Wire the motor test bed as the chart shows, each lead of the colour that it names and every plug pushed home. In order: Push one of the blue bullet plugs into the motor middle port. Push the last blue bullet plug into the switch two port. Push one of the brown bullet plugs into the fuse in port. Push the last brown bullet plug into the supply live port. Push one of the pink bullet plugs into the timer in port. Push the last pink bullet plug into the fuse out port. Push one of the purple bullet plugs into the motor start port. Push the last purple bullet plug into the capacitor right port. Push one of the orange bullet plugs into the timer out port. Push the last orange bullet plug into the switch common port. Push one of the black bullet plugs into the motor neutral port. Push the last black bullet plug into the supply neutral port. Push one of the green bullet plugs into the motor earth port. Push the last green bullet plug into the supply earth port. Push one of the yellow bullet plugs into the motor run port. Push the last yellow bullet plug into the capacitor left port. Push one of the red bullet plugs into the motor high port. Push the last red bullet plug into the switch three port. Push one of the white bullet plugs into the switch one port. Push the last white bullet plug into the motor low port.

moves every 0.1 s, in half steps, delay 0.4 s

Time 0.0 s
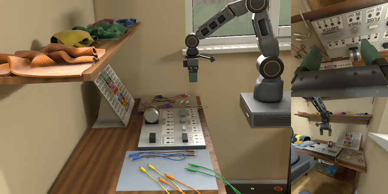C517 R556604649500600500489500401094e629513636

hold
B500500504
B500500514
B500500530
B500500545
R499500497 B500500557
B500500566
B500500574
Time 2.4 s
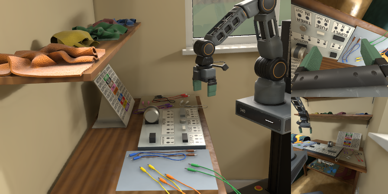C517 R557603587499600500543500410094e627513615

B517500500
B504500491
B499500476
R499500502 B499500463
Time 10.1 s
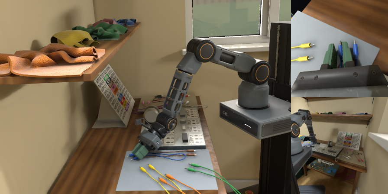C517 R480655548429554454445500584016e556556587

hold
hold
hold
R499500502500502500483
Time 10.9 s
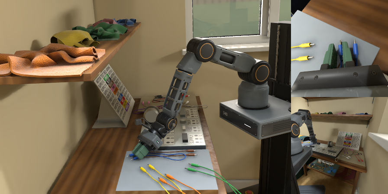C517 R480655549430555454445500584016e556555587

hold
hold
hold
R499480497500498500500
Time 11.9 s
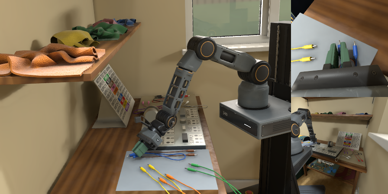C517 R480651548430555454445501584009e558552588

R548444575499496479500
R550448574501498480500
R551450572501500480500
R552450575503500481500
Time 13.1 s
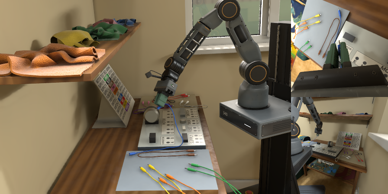C517 R510613591458577451447523582009e592517614

R556444586516506468500
R553448587519506467500
R548454588520506465500
R539468593520508465500
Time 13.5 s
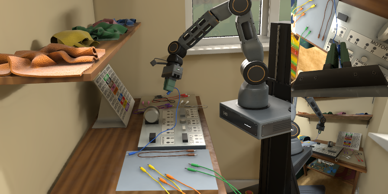C517 R522602607472586457453527584009e605512616

R528484596520508465500
R513506596520506465500
R500528591520506465500
R482556578520508465500
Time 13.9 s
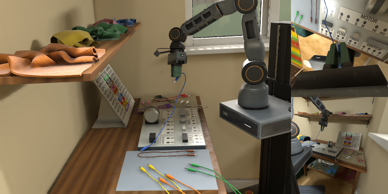C517 R533591625491595469464526589009e612511617

R471576564519508467500
R464590551518506469500
R462596541516504472500
R460600536515504474500
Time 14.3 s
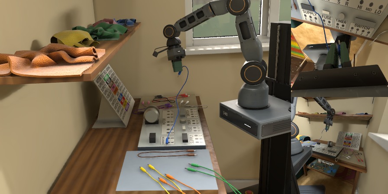C517 R537591644513597481474522594009e603513622

R460600531516504477500
R462602528515504478500
R466602523514504480500
R473596518511502483500
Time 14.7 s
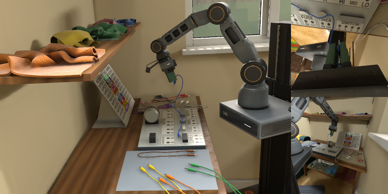C517 R530608656535593491483515597009e582524630

R481586511509502487500
R491566505
R500544500
R503520499
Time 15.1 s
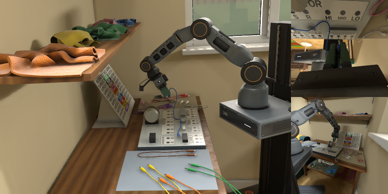C517 R522629662549587499489507599009e564541636

R501508498
hold
hold
R500500500501500498500
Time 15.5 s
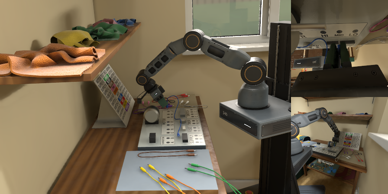C517 R520642663555584502490504599009e557552637

hold
R502506501
R504516504503500499500
R506522505505500498500
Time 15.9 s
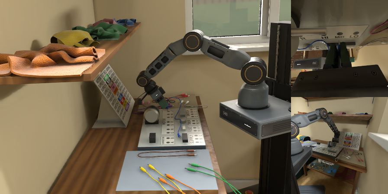C517 R520643663554584502490504599009e557553637

R504520502
R502516501
R500516500
R500514500
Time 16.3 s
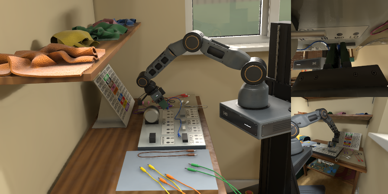C517 R520645663555583503490503599009e556554638

hold
hold
hold
R500510500
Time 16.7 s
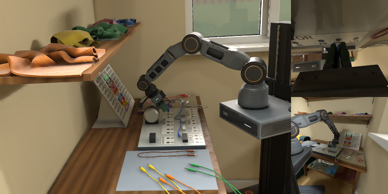C517 R521649664556583504490502599009e555556638

R500516500
R500522500
R500522500
hold
hold
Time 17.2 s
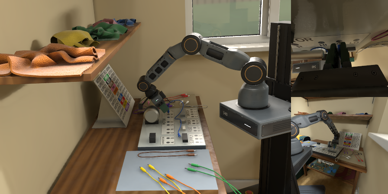C517 R521650664556583504490502599009e555557638

hold
R500506500
R500502500499500502510
R500500500499500502509
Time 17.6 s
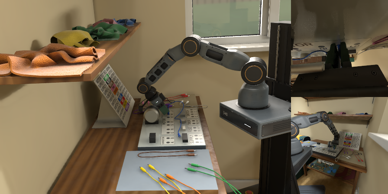C517 R521652664557582504490502599009e554559638

hold
hold
R497496501
R488484501
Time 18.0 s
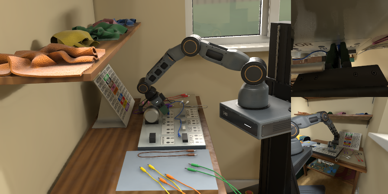C517 R521652664556583504490502599009e554559638

R478466500497500501500
R470444494491494505500
R470430489482488509500
R483436485476482513500
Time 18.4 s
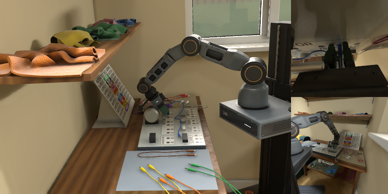C517 R520652664556583504490502599018e555558638

R497452483472478515500
R506462479472478515500
R507466472472478515500
R507470468472478515500
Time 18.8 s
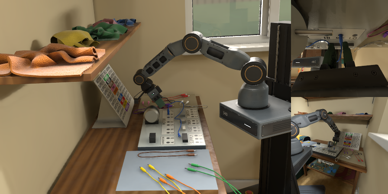C517 R515640662552586500484510598018e556555637

R507472463472478515516
R507474459471478517500
R507476454471478517500
R507480454472478515500
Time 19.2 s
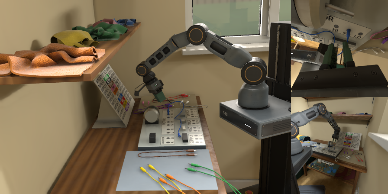C517 R516632657542590490466526591018e561545636

R508484453474478516500
R511488452473478518500
R510490449473478518500
R510492449472480515500
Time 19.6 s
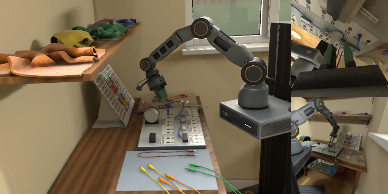C517 R517627648534592478448537577025e567538634

R510494449472480515500
R511496450473478518500
R511496450473478518500
R510498447473478518500
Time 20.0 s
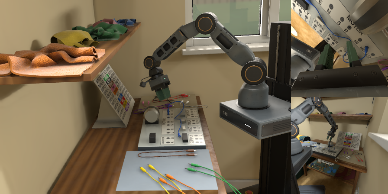C517 R519624638527590466432542560034e571533632

R511500445473478518500
R513502446475478519500
R514504444472478520500
R515508447472480520500
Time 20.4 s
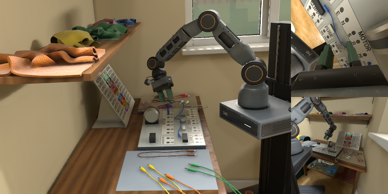C517 R521624627522585453418543539034e573530630

R515512447472480520500
R516516445475478519500
R516522445475478519500
R518528446475478519500
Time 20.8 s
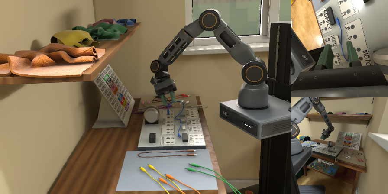C517 R523624616519578441408535518034e574529628

R519532447474480521500
R519536447472480520500
R519540449474480521500
R517550457479482516500
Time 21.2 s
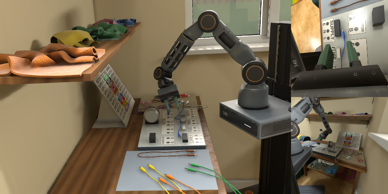C517 R527628604518569430403523498034e572530626

R514556467484486514500
R506550483489492508500
R501536498
R500520504
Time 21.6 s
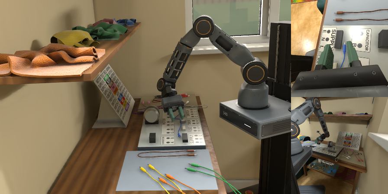C517 R530636594520558421402507480034e566535624

hold
hold
hold
R498502499500504500483
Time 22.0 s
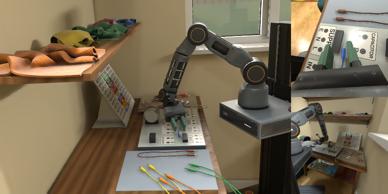C517 R532645591521554419403501475034e559543624

R496506500502510501500
R496510500502514501500
R495512502499514502500
R496512500499512502500
R497512501
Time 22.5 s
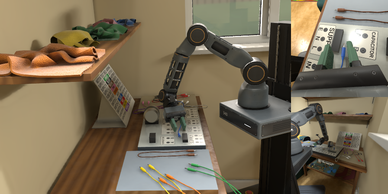C517 R531646591521554419403501476034e559544624

R500510500
R500512500
R500512500
R500512500
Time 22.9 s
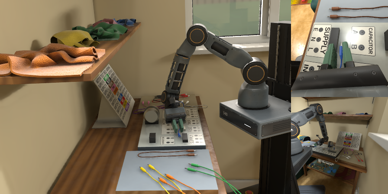C517 R530648591512554417401500485017e559544625

R500510500
R500512500
R501500498
hold
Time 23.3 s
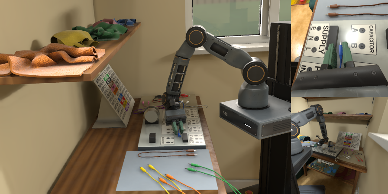C517 R530651591511555417401500486017e558546625

R501500498
hold
hold
hold
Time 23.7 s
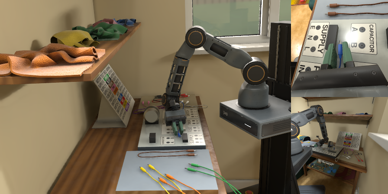C517 R530651591511554417401499486017e557547626

hold
R500500500500500500483
hold
hold
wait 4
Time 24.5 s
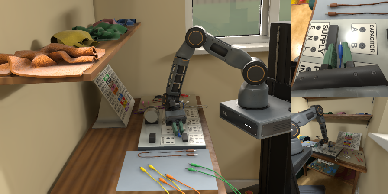C517 R530651591511555417401499486017e557547626

hold
R499480497
R500458500503500499500
R504436515513500500500
R508426533523502498500
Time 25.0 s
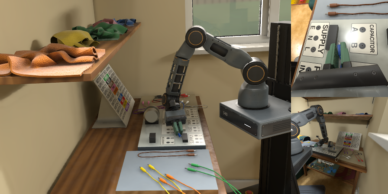C517 R530651591511555417401499486009e557547626

R510430547532502498500
R514440554537502498500
R515452556537502498500
R515458559538502499500
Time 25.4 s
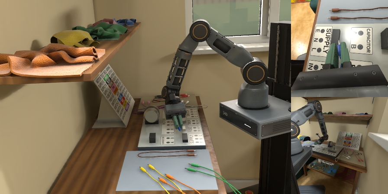C517 R531642593511560420401500486009e562540625

R515464559538502501500
R518468558538502501500
R518472558538504499500
R519476561538504499500
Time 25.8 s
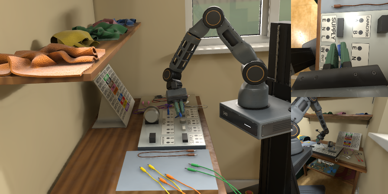C517 R534630604511578438401505489009e577526623

R517484560538504501500
R518488558539502502500
R520494559540502500500
R520496559538504499500
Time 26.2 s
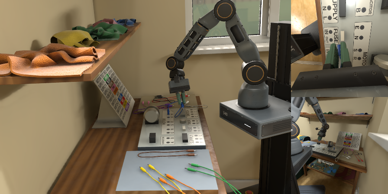C517 R538623616509591460400507494009e589518621

R521498562538504501500
R521500562539502502500
R523504563539502502500
R521508562538502501500
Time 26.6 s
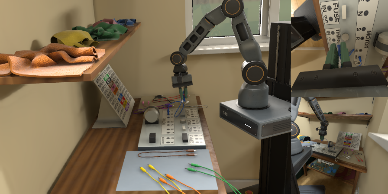C517 R542621628508599486400508498009e597515620

R524514565538504501500
R525522566539504502500
R525534566537502503500
R524542563535502502500
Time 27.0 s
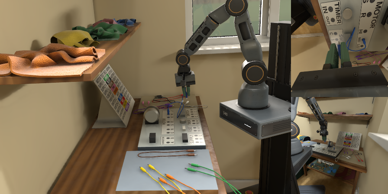C517 R547621641507599513400507502009e602513619

R523546558530502502500
R522548551526500502500
R517552537520500501500
R509554522513500500500
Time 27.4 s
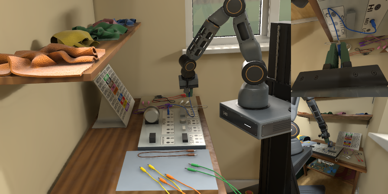C517 R552626654507592538400505506009e600514620

R505550509508500502500
R502538501
R501520498
hold
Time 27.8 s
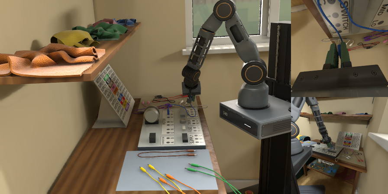C517 R555636664506585553400503508009e590518624

hold
hold
R501514503
R502526505
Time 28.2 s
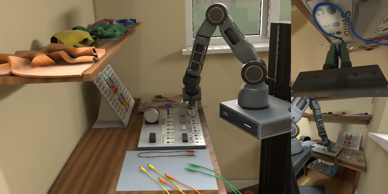C517 R556643664505583555400501508009e582523627

R503526504
R502518501
R500516500
R500516500
hold
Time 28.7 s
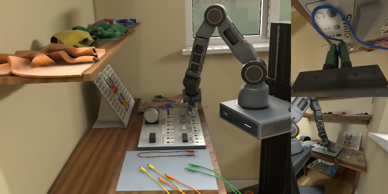C517 R556646665506583555400502508009e580525628

hold
R500508500497500501500
hold
hold
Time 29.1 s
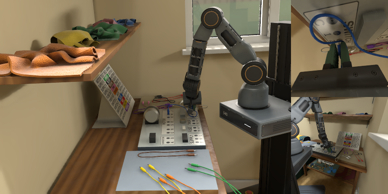C517 R556649665506583556400501508009e577527629

R500496500
R500488500
R502486501
hold
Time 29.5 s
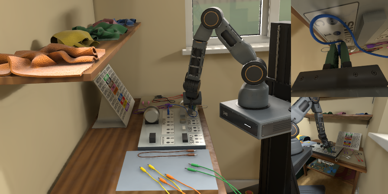C517 R556649665505583556400501508009e577527629

hold
hold
R498500499
R496502500501500503500
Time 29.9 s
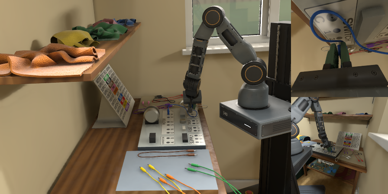C517 R556647665505583555400501508009e579525628

R496504500
R498508499
R500512500
R500514500
hold
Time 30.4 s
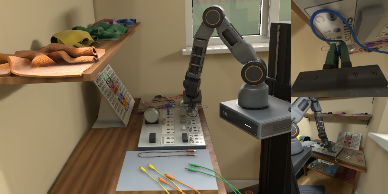C517 R556647665505583555400500508009e579525628

hold
hold
R500508500
R500516500
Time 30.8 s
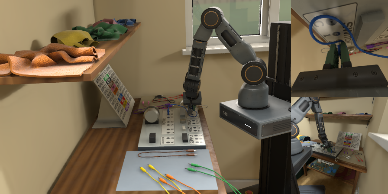C517 R556649665504583555400500508009e577527629

R500522500
R500520500
R500518500
R500512500
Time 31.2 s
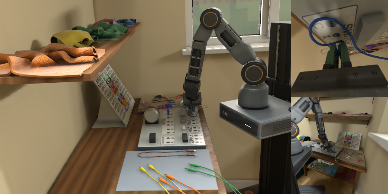C517 R556650665504583556400500508009e576527629

hold
hold
R500504500
R500500500498500499510
